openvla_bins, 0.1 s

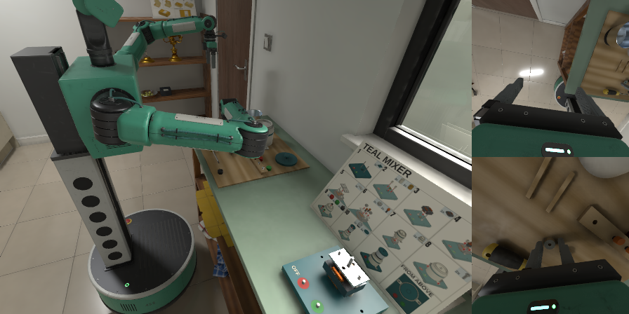R -35 -53 1163, -3 82 57, 91 25 -32, 32. L -147 -548 1375, -3 82 57, 35 54 -77, 110. Base. Camera 647, 3 -82 -57

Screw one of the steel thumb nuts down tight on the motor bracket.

128 128 128 128 128 128 74 128 128 128 128 128 128 255 128 128 128
